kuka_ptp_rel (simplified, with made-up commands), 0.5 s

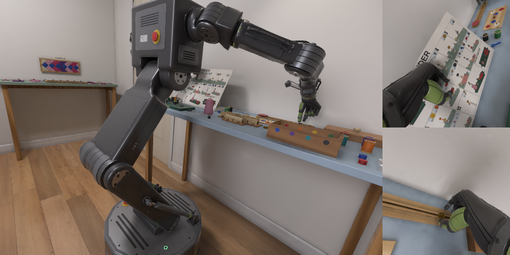R joints 54 59 -63 71 59 -44 34, 592 -455 836, 5 8 -100, 96 -26 3, 16, tips 15 25 125, 15 69 125, 6 43 74, -10 40 66, -21 39 59. L joints 56 63 -44 109 81 -71 -2, 484 262 995, 1 0 -100, -77 64 0, 13, tips 15 -27 124, 15 -67 125, 6 -44 74, -10 -41 66, -21 -40 60. Torso joints 421. Base. Camera -481 -636 1005, 71 64 -28, 69 -72 9

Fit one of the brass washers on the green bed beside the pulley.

R: PTP_REL {A1 -1.29, A2 -0.74, A3 -0.13, A4 -1.17, A5 -0.56, A6 1.68, A7 0.12}
R: GRIP(16.9)
L: GRIP(12.5)
